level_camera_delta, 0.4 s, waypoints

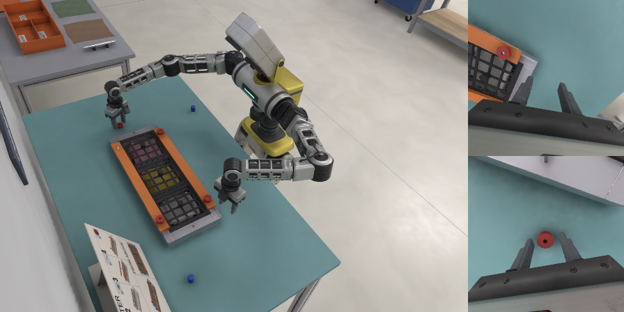R -450 1241 1330, 0 100 0, -46 0 -89, 50. L 81 1107 782, 0 100 0, 74 0 -67, 50. Base. Camera 1267, 7 73 68, 100 -9 0

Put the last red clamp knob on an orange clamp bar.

R501510501500500500500 L500500500
